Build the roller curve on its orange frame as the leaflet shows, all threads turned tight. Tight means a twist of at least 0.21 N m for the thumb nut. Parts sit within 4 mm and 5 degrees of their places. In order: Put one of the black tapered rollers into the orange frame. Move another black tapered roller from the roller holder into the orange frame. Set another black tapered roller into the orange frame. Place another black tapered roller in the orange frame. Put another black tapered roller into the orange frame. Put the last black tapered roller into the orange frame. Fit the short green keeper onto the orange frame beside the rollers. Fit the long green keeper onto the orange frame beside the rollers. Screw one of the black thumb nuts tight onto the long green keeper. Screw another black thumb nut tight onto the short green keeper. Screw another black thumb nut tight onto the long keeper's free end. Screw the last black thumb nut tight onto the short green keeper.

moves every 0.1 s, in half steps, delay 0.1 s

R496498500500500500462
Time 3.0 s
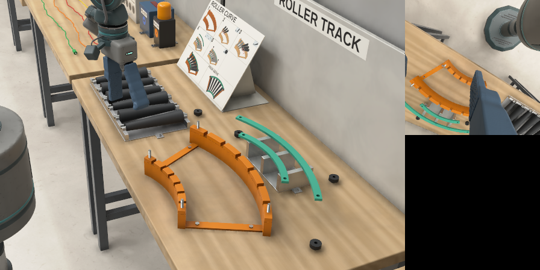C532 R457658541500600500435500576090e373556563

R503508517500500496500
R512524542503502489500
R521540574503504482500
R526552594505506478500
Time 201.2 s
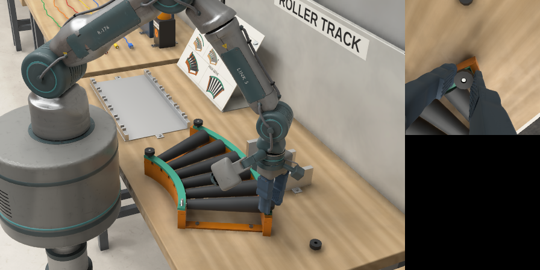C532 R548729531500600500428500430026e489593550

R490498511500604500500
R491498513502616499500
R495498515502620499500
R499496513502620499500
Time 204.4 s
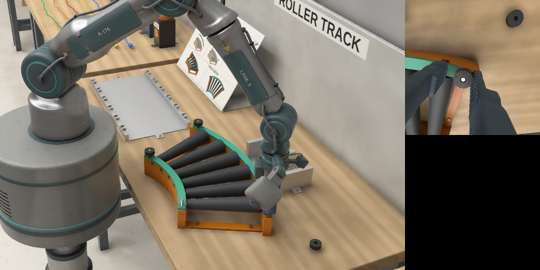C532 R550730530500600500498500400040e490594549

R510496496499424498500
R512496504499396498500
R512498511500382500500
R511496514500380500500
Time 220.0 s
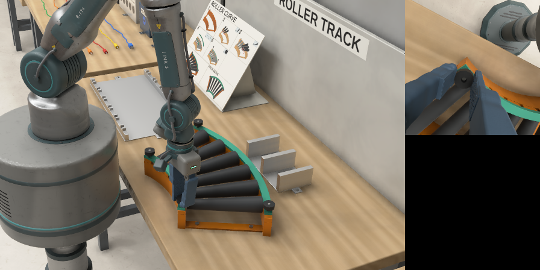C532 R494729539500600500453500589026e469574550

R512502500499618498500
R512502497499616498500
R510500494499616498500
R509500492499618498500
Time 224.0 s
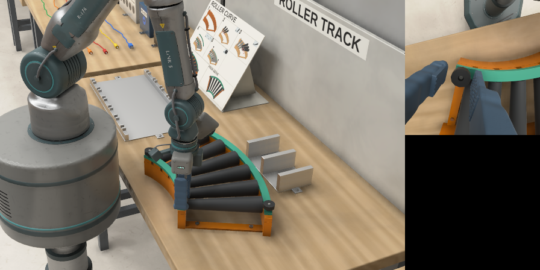C532 R496729541500600500498500600040e469574552

R480498491501380502500
R483498487500380500500
R486498485500380500500
R489498483500380500500
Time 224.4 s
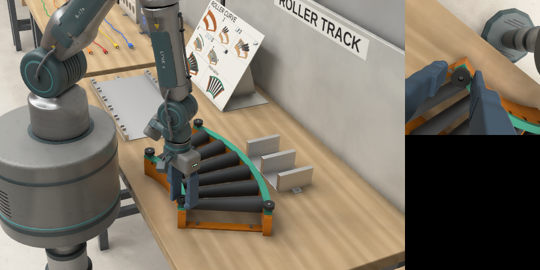C532 R492729539500600500423500563040e468574550

R494498483500380500500
R497498481500380500500
R501498483500386500500
R505498490500418500500
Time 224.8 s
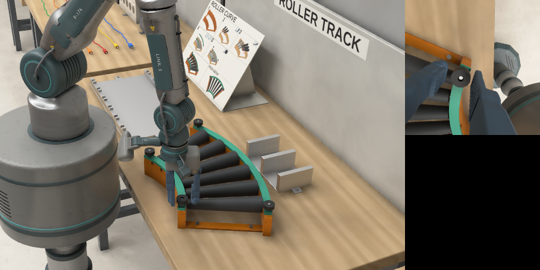C532 R491729535500600500402500482040e467574547

R506500499498452501460
R504500502498478501500
hold
hold
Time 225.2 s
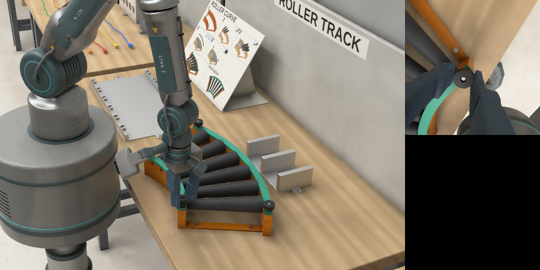C532 R493729534499600500418500443027e468574547

hold
hold
R495498503501538497500
R495498508499576498500
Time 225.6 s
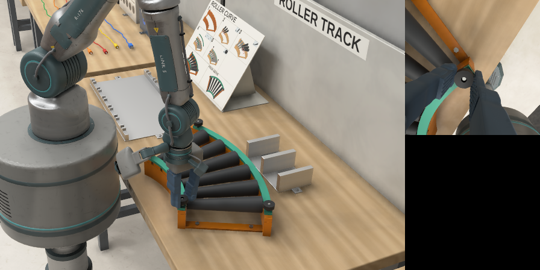C532 R493729534499600500418499442026e468575547

R495498510499604498500
R497498514501616497500
R499498513501620497500
R503498512501622497500
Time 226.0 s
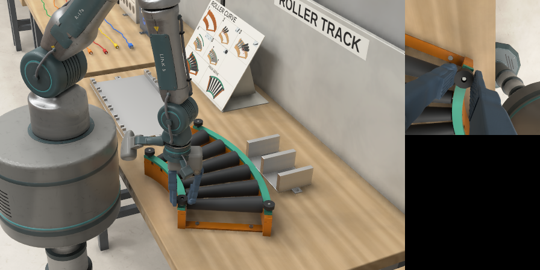C532 R492729536499600500400499506026e468574548

R505498511499622498500
R506498510499622498500
R509498506499622498500
R509498504499622498500
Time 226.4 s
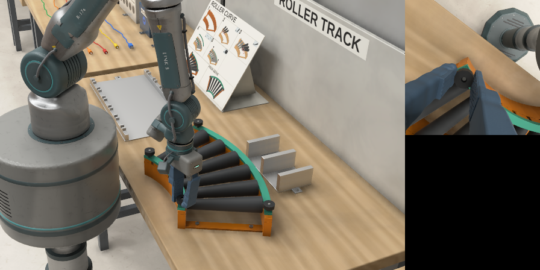C532 R494729539499600500441500580026e469574550

R510498501499622498500
R511498498499622498500
R510498496497620499500
R507498493497620499500
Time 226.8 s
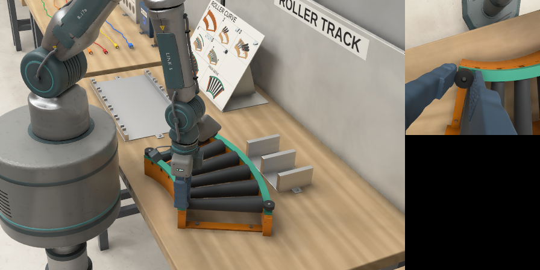C532 R497729539499600501524499597026e470575550

R506498491497622499500
R504498488497622499500
R501498487498622501500
R499498487498622501500
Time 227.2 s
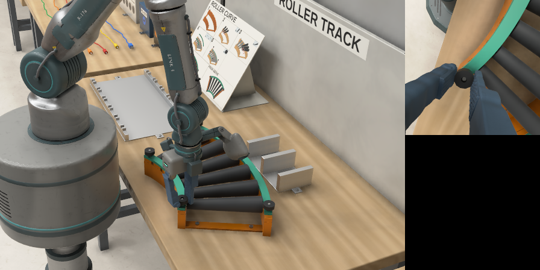C532 R499729537500600501590499543026e470575549

R496498486497620502500
R493498488499620503500
R491498489499620503500
R489498490499622503500
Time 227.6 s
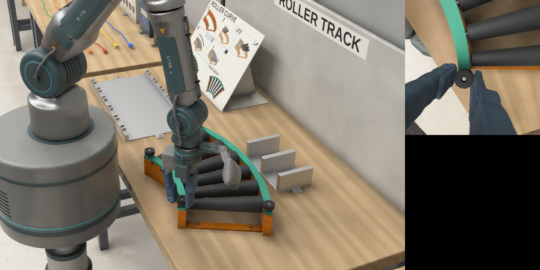C532 R499729534501600501591499458026e470576548

R486498492499622503500
R485498495499620503500
R485498498499610503500
R487498499501592502514
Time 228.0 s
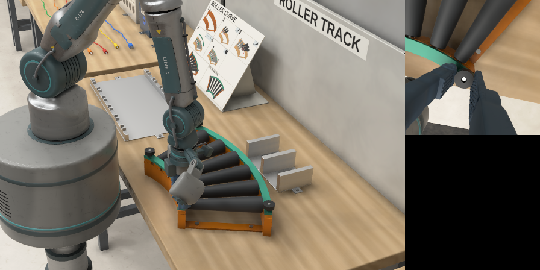C532 R496730533501600500526500403026e469575546

R491498501501556502500
hold
hold
hold
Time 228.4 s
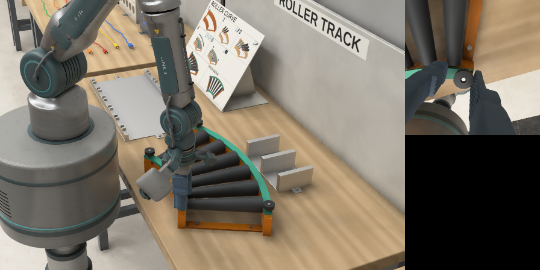C532 R495730533501600500482500402040e468575546

hold
R500496496500480500500
R502496492500456500500
R508496495500424500500
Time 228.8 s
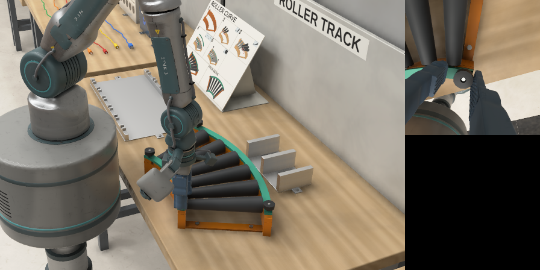C532 R495729532500600500487500401040e468575546

R513496501500396500500
R516496507500382500500
R514498510500380500500
R509498514502380499500
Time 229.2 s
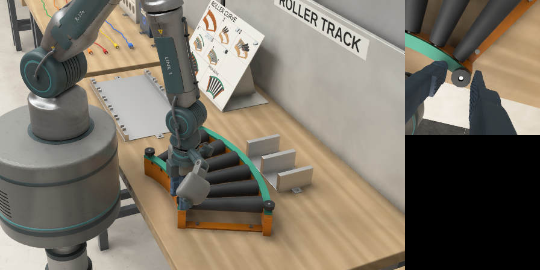C532 R498729532500600500552500415040e469576547

R506498517502380499500
R503498517502380499500
R500498519502380499500
R496498519502382499500
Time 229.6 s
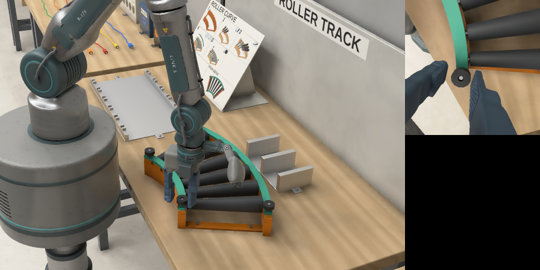C532 R500729535499600500599500485040e471576549

R493498519502382499500
R487498517502380499500
R485496514502380499500
R483496511502380499500
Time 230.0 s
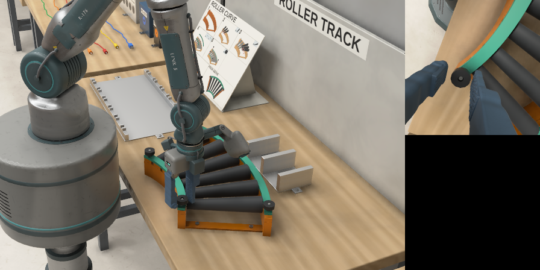C532 R499729539500600500575500566040e471575551

R481498507500380500500
R478498502500380500500
R478498499500382500500
R478498495502382499500
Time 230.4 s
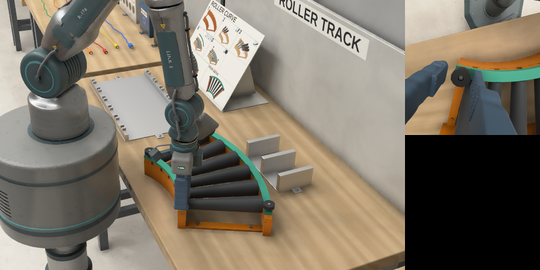C532 R496729541500600499498501600040e470574552

R480498491501380502500
R483498487501380502500
R486498485500380500500
R489498483500380500500
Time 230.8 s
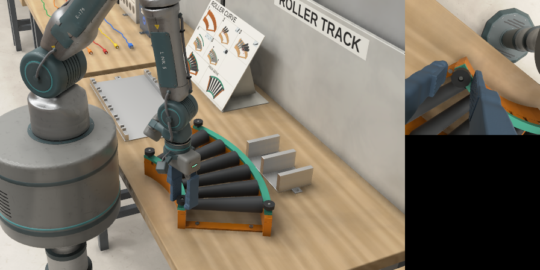C532 R492729539500600500423500564040e468574550

R492498484500380500500
R498498482500380500500
R501498483500386500500
R505498490500416500500
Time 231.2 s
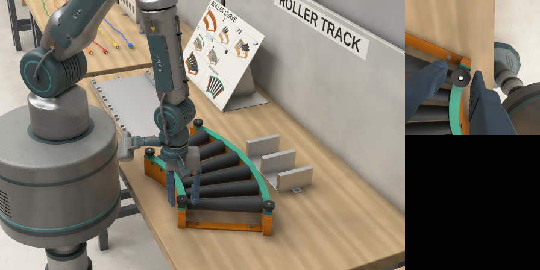C532 R491729535500600501402500482040e467574547

R506500499500450500460
R504500502497480499500
R500498500497494499500
hold
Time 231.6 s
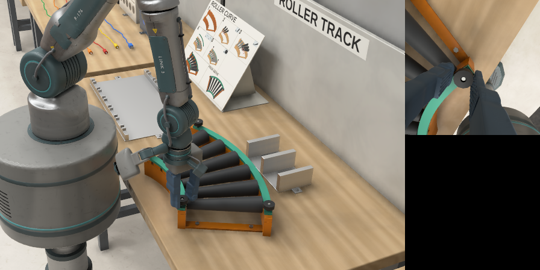C532 R493730534500600500418500443028e468575547

hold
hold
R495498503502538499500
R495498508502576499500
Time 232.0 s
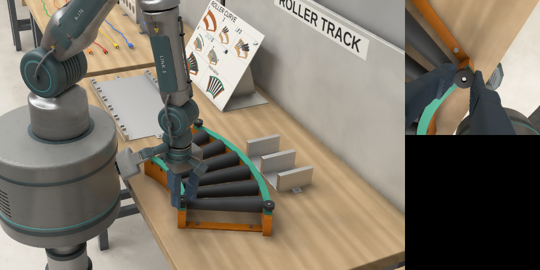C532 R493730534499600500418499442026e468575547

R495498510499604498500
R497498514499616498500
R500498514499622498500
R503498512501622497500
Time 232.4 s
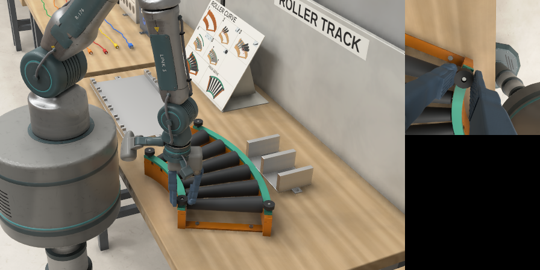C532 R492730536499600499400499505026e468574548

R505498511501622497500
R506498510501622497500
R509498506501622497500
R509498504499622498500
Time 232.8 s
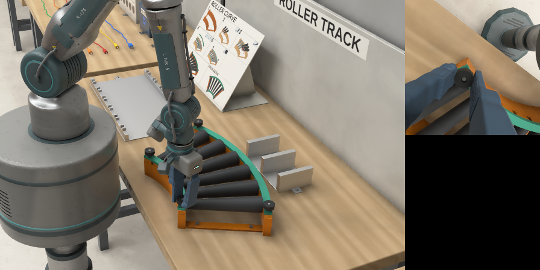C532 R494730539499600500441500581026e469575550

R510498501499622498500
R511498498499622498500
R510498496497622499500
R507498493497622499500
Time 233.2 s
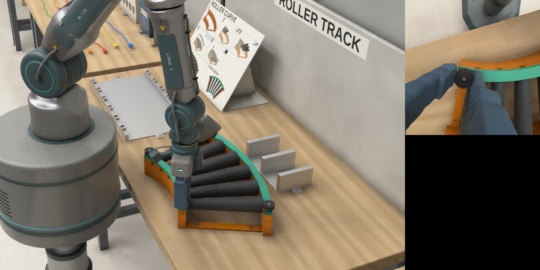C532 R497730539499600501524499597026e470575550

R506498491497620499500
R504498488498620501500
R501498487498622501500
R499498487498622501500
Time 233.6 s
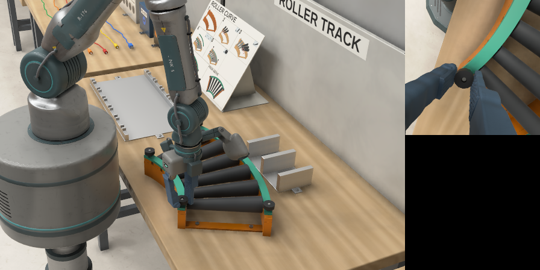C532 R499730537500600501590499543026e471576549

R496498486497620502500
R493498488498620504500
R491498489499620503500
R487498491499622503500
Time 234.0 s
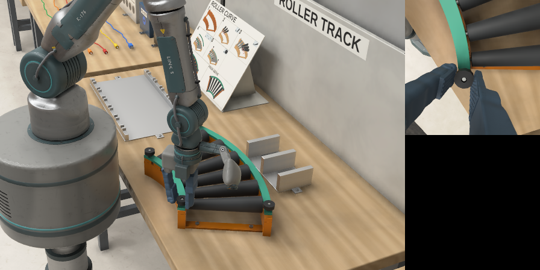C532 R499730534501600500591499458026e470576548

R486498492499622503500
R485498495501620502500
R485498498501610502500
R488498500501592502514
